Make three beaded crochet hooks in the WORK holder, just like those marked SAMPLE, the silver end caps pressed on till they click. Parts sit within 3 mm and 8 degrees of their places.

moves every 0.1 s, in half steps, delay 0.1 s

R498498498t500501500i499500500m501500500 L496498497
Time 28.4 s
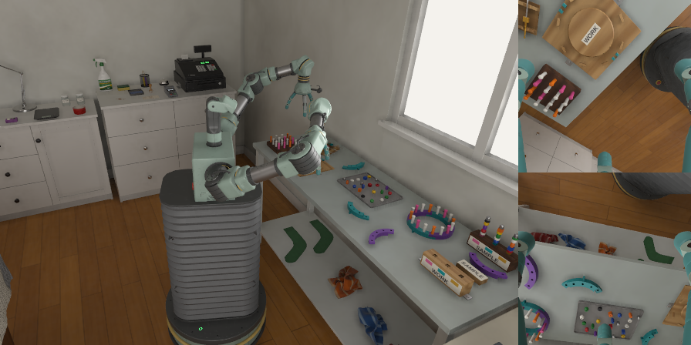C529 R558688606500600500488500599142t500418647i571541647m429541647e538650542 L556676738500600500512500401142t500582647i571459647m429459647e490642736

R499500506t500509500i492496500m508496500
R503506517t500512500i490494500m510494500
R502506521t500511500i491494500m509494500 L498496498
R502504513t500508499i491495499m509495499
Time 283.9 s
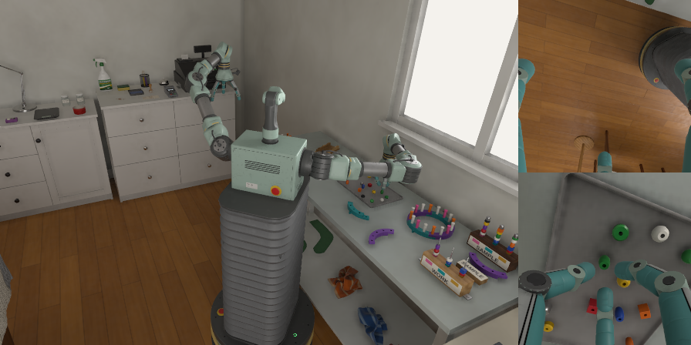C529 R659749665500600500403500474024t500480646i518510647m483511647e654690594 L452664749500600500594500467142t500582647i571459647m429459647e424630689

R500522500
R500534500
R499538498
R499534498
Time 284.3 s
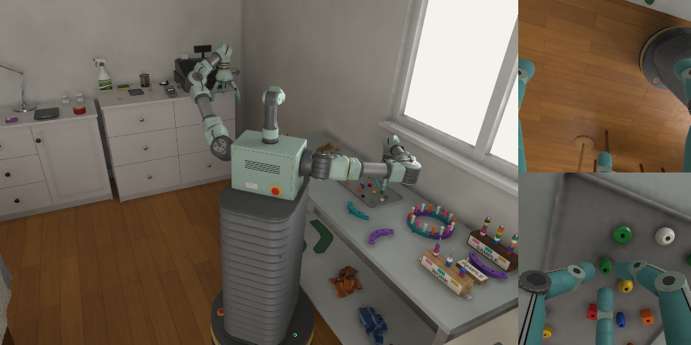C529 R659753665500600500404500474024t500480646i518510647m483511647e654691595 L452664749500600500594500467142t500582647i571459647m429459647e424630689

R498526499
hold
R498504499
hold
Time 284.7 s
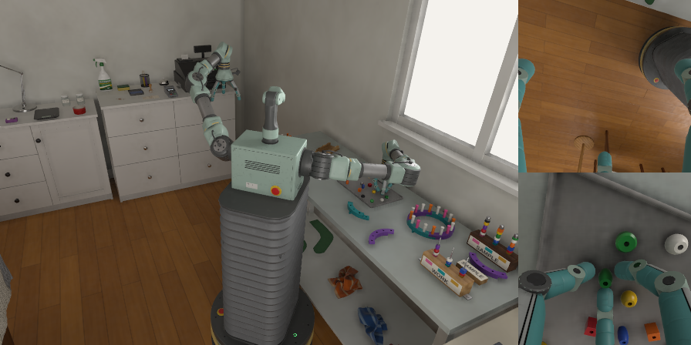C529 R659758665500600500403500474024t500480646i518510647m483511647e654694595 L452664749500600500594500467142t500582647i571459647m429459647e424630689

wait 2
Rt500504501i495497500m505496500
hold
Rt500505500i495497499m505497499
Rt500506499i494497499m506497499
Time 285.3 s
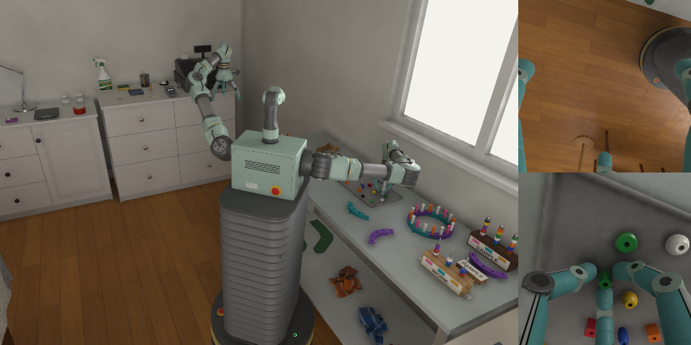C529 R659758665500600500403500474018t500483647i515508647m486508647e654694595 L452664749500600500594500467142t500582647i571459647m429459647e424630689

Rt500506500i495497500m505497500
Rt500501499i499499499m502499499
Rt500503498i496497497m505497497
hold
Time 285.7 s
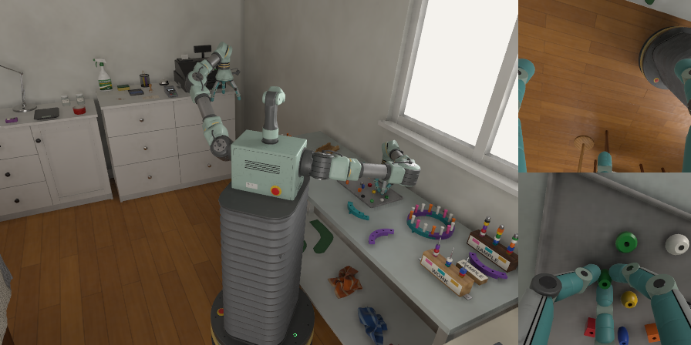C529 R659758665500600500403500474012t500486648i512507648m488507648e654694595 L452664749500600500594500467142t500582647i571459647m429459647e424630689

R498488499m504498497
R498470499i496498498
R502442491
R510418478
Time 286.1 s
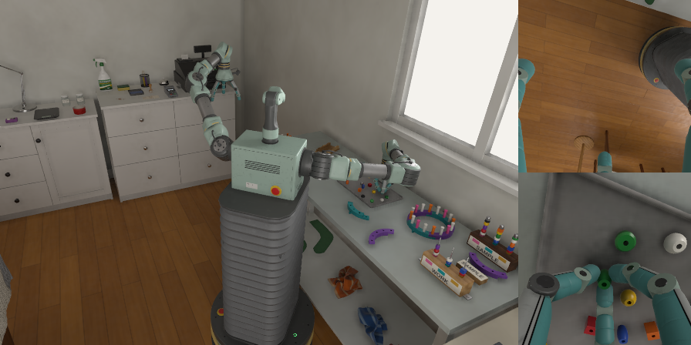C529 R659757665500600500403500474011t500486647i512507646m489507646e654693595 L452664749500600500594500467142t500582647i571459647m429459647e424630689

R524408455
R537414429500498500500
R550428406500496500500
R556444394500494500500
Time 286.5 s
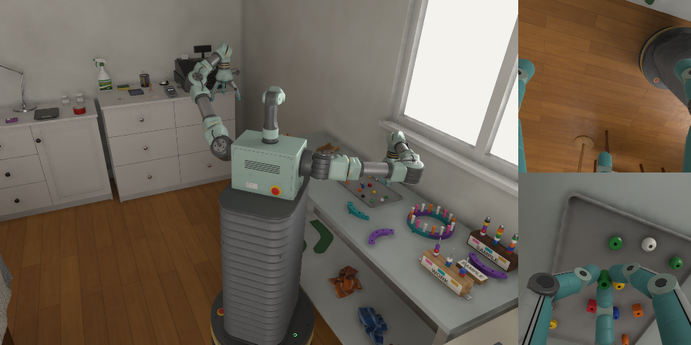C529 R663743659500600500404500473011t500486647i512507646m489507646e654687588 L452664749500600500594500467142t500582647i571459647m429459647e424630689

R561456388500494500500
R561466386498494501500
R561470386m503498499
R558472383498496501500
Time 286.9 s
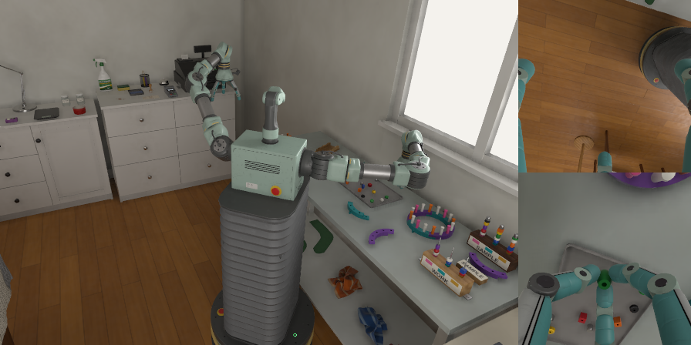C529 R673734640500600501405500470011t500486647i512507646m489507646e653683572 L452664749500600500594500467142t500582647i571459647m429459647e424630689

R553472380500496500500
R545472376500496500500
R536474375499496498500e474494424
R529474373499496498500e470496425
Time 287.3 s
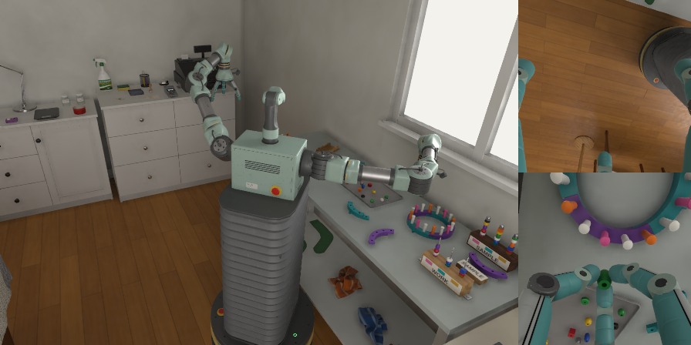C529 R683730619500600501405500468011t500486647i512507646m488507647e649681558 L452664749500600500594500467142t500582647i571459647m429459647e424630689

R523474370500494500500e463496423
R516474370e459490424
R507476369498496501500e458488429
R499474369498496501500
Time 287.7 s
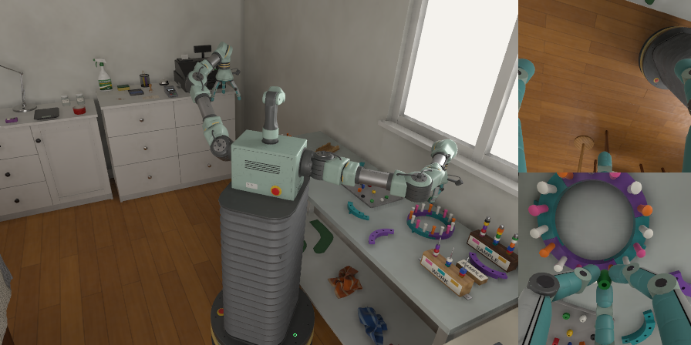C529 R688726596500600501406500465011t500486647i512507646m488507647e643680544 L452664749500600500594500467142t500582647i571459647m429459647e424630689

R493474369
R488476368499496498500
R483476370499496498500e441480432
R478476369500496500500e440480438
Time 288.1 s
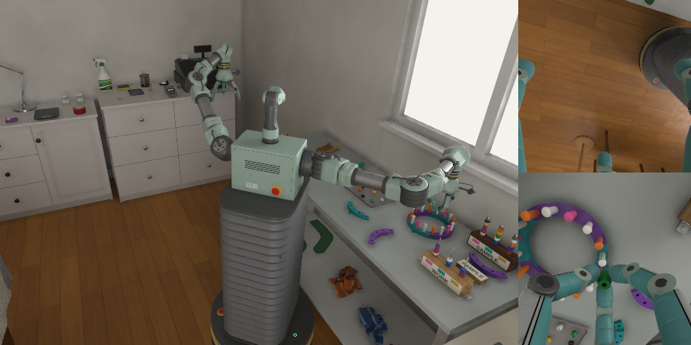C529 R688722573500600500407500463011t500486647i512507646m488507647e634677530 L452664749500600500594500467142t500582647i571459647m429459647e424630689

R474476370500496500500e439480443
R474478370500496500500e439478447
R474478370498496501500e443478454
R472482369498496501500
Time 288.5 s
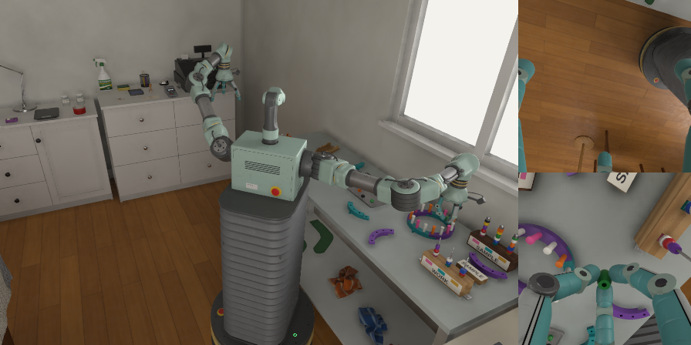C529 R684718550500600500408500460011t500486647i512507646m488507647e622673519 L452664749500600500594500467142t500582647i571459647m429459647e424630689

R473486372500496500500
R475492378500496500500
R478500398
R483510428
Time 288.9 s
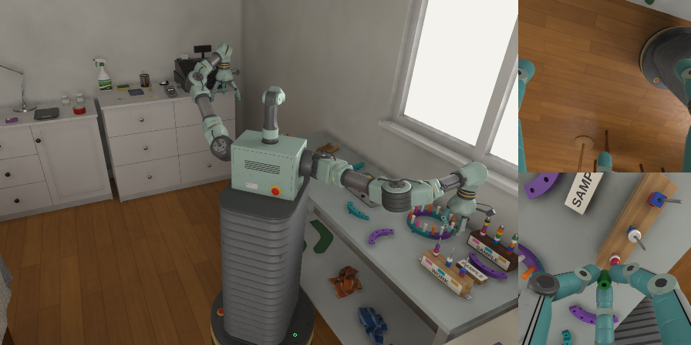C529 R680716528500600500409500458011t500486647i512507646m488507647e613669513 L452664749500600500594500467142t500582647i571459647m429459647e424630689

R490514457
Re494514495
hold
hold
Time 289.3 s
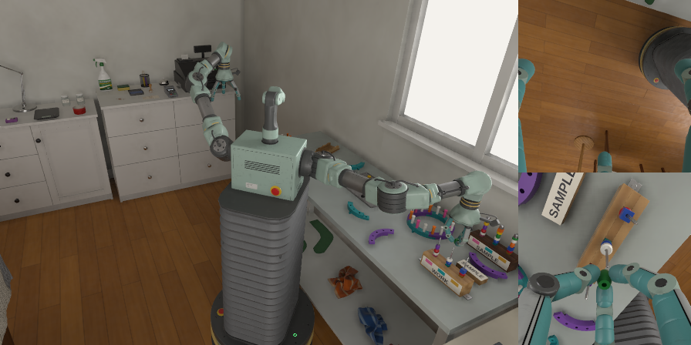C529 R678718518500600500409500458011t500486647i512507646m488507647e609670510 L452664749500600500594500467142t500582647i571459647m429459647e424630690

hold
hold
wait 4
R495504497
R494512495500498500500
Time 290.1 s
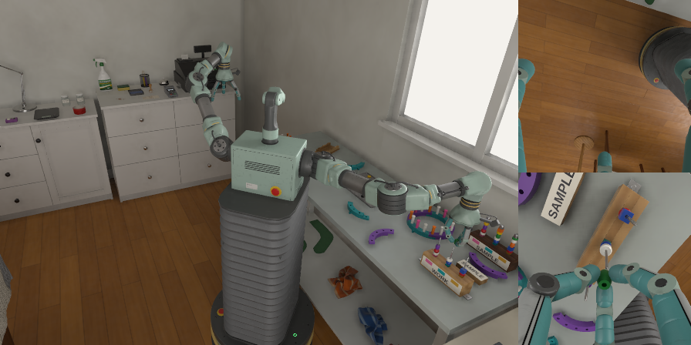C529 R678718518500600500409500458011t500486647i512507646m488507647e609670510 L452664749500600500594500467142t500582647i571459647m429459647e424630689

R493516498
R494516500
R494516502
R494514500
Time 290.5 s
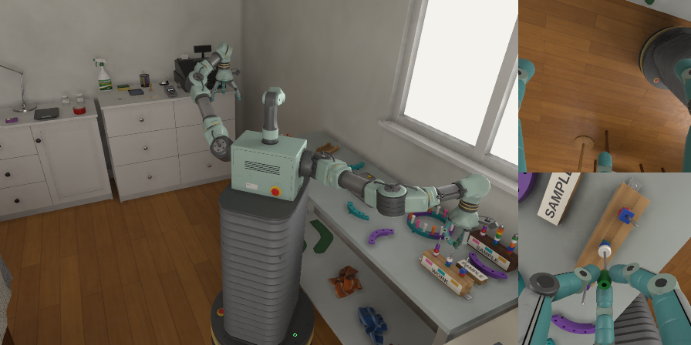C529 R678722518500600500410500457011t500486647i512507646m488507647e609673510 L452664749500600500594500467142t500582647i571459647m429459647e424630689

R496510499
hold
hold
hold
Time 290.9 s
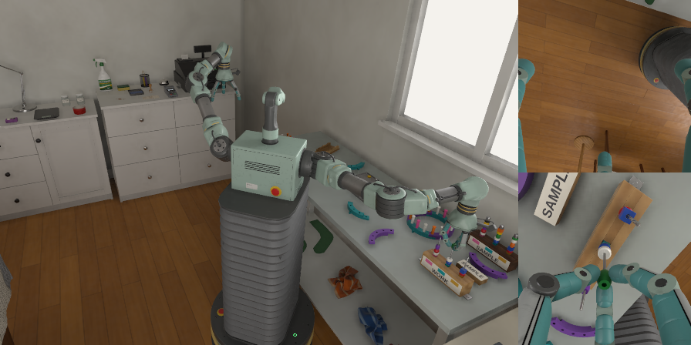C529 R677724518500600500410500457011t500486647i512507646m488507647e608674509 L452664749500600500594500467142t500582647i571459647m429459647e424630689

R498510499
R498526499
R499546498
R499556498
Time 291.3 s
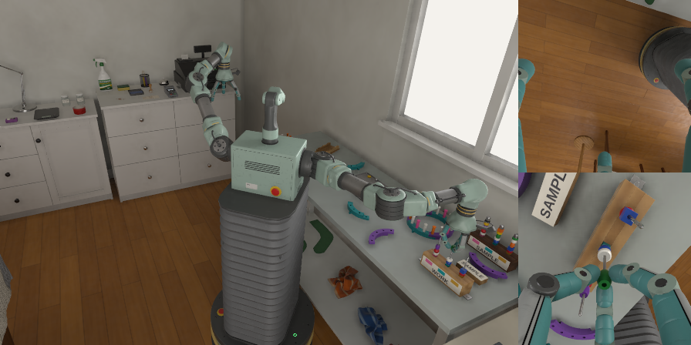C529 R677727518500600500410500457011t500486647i512507646m488507647e608675509 L452664749500600500594500467142t500582647i571459647m429459647e424630689

R499550498
R499538498
R498520499e499524498
Re500516500
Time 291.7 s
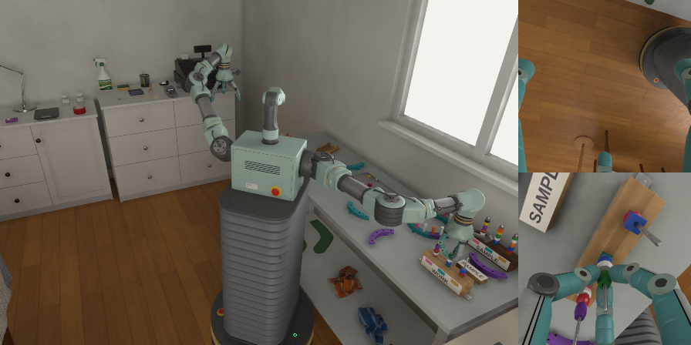C529 R678735518500600500410500457011t500486647i512507646m488507647e608680509 L452664749500600500594500467142t500582647i571459647m429459647e424630689

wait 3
Rt500502499i498498499m502498499
Rt500501500i499499500m501499500
Rt500499500i501500500m499500500
Rt500498500i502501500m498501500
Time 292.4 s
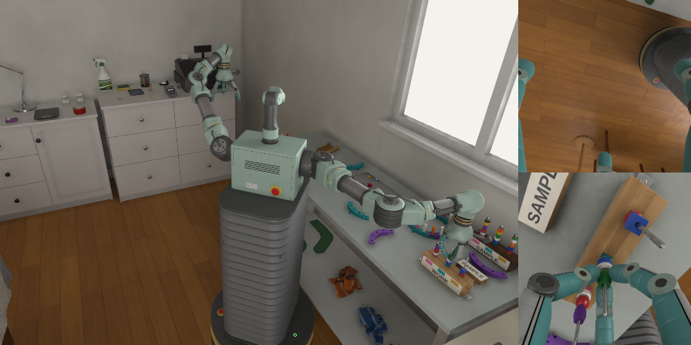C529 R677736518500600500410500457012t500486647i512507647m488507647e608682509 L452664749500600500594500467142t500582647i571459647m429459647e424630690

Rt500496500i503502500m497502500
Rt500496500i504502500m496503500
Rt500496500i503502500m496503500
Rm497502500
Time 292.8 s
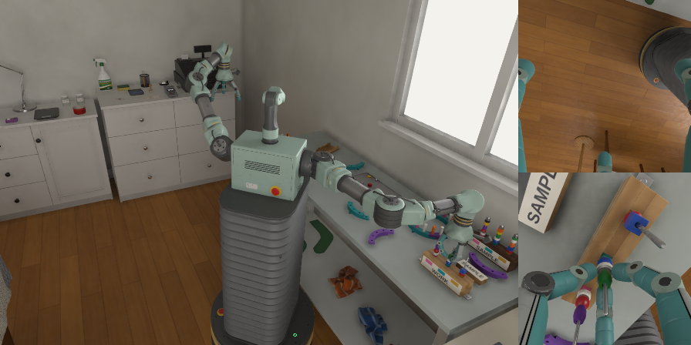C529 R677736518500600500410500457020t500482647i515509647m485509647e608682509 L452664749500600500594500467142t500582647i571459647m429459647e424630690

Ri501501500
hold
R498494499
R498478499
R498456499
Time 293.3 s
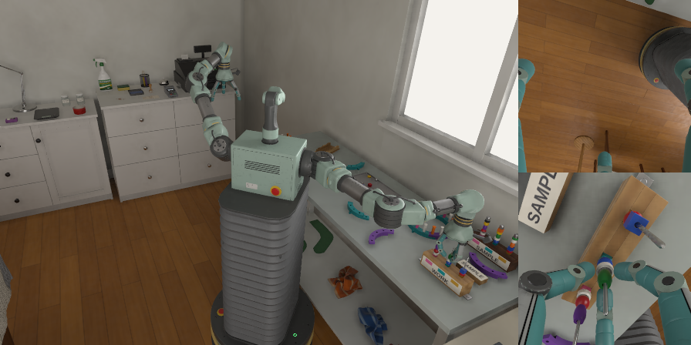C529 R677736518500600500410500457024t500480647i517510647m483510647e608682509 L452664749500600500594500467142t500582647i571459647m429459647e424630690

R498424499
R498404509
R496410545
R494436585502498499500e514472513
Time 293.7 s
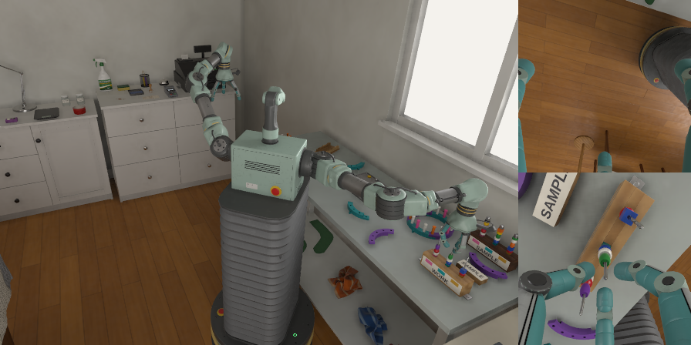C529 R677723519500600500410500457024t500480647i517510647m483510647e608675509 L452664749500600500594500467142t500582647i571459647m429459647e424630690

R492468617500496500500e528498517
R492490629500494500500
R493502631500492500500
R493508631
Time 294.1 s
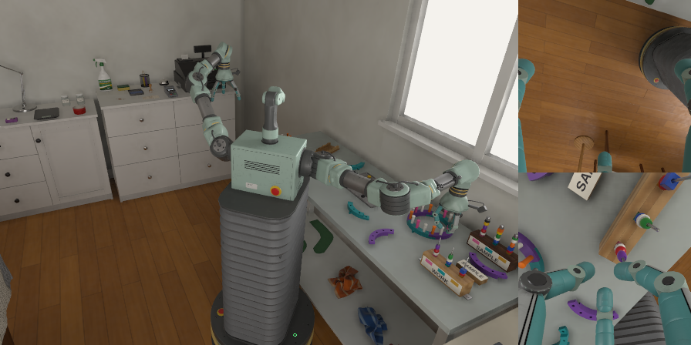C529 R677717539500600500411500455024t500480647i517510647m483510647e612671512 L452664749500600500594500467142t500582647i571459647m429459647e424630690

R491512632502494499500e555524538
R491514632502494499500e559528543
R491514632502494499500e563528550
R488514631500494500500e565522558
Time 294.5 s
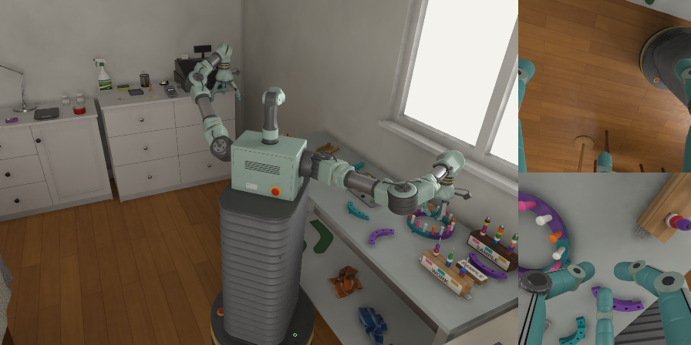C529 R675720563500600500413500451024t500480647i517510647m483510647e621675518 L452664749500600500594500467142t500582647i571459647m429459647e424630689

R484514632500494500500e567522566
R480516631500494500500e563524567
R476514630502494499500
R473514629502494499500
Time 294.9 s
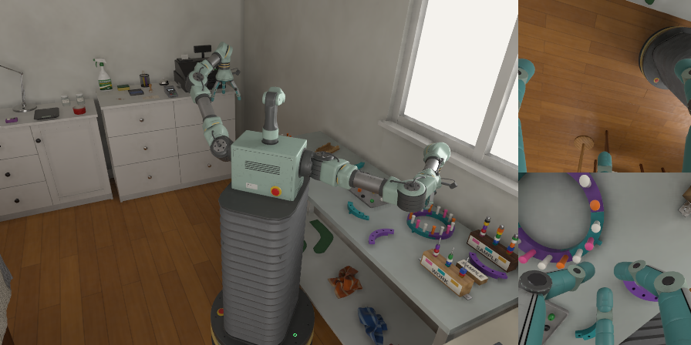C529 R673723586500600499414500448024t500480647i517510647m483510647e632679529 L452664749500600500594500467142t500582647i571459647m429459647e424630689

R466514627502494499500
R462514626502494499500
R455516624500494500500
R450516623500494500500
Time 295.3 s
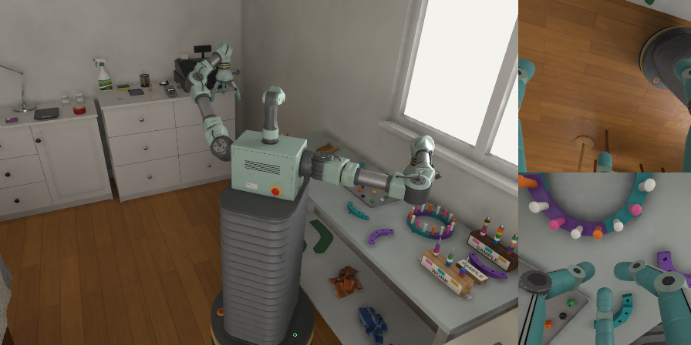C529 R667727612500600500417500445024t500480647i517510647m483510647e644681546 L452664749500600500594500467142t500582647i571459647m429459647e424630689

R446516622500494500500
R441516619502494501500
R438514616502494501500
R433514613502494499500
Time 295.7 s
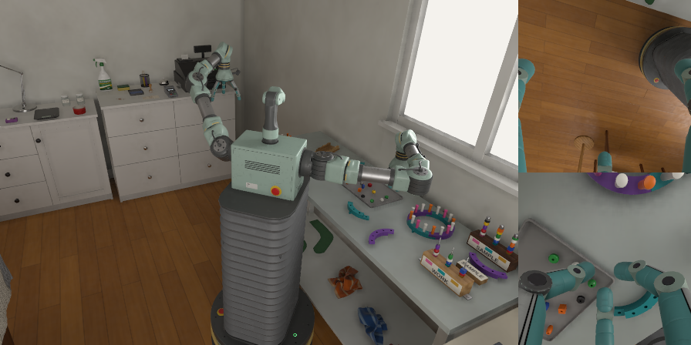C529 R658730631500600500419500442024t500480647i517510647m483510647e650682560 L452664749500600500594500467142t500582647i571459647m429459647e424630689

R428514611502494499500
R423516608502494499500e515500616 Le505500503
R421516607500494500500
R418514605500494500500
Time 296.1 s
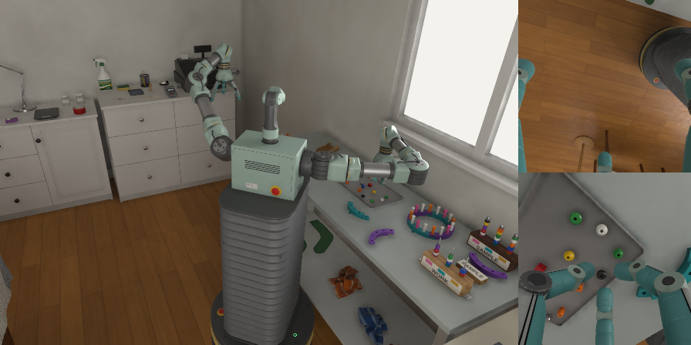C529 R644733653500600500421500439024t500480647i517510647m483510647e654682584 L452664749500600500594500467142t500582647i571459647m429459647e424630689

R418516605500494500500
R418520603502492499500
R420524603502492499500
R421530600502492501500
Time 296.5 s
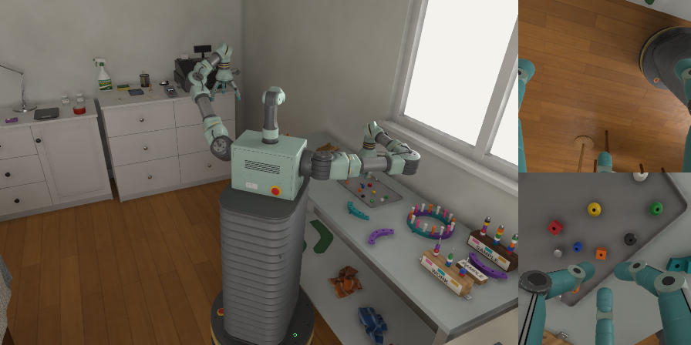C529 R632737670501600500423500436024t500480647i517510647m483510647e654683601 L452664749500600500594500467142t500582647i571459647m429459647e424629689

R427542592
R438552579
R457552554500498500500
R475544528
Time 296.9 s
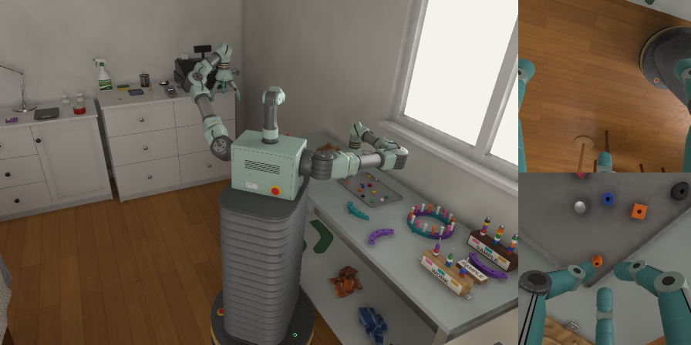C529 R619746687500600500425500434024t500480647i517510647m483510647e648689623 L452664749500600500594500467142t500582647i571459647m429459647e424629689

R490528509
R498512501502500499500
hold
hold
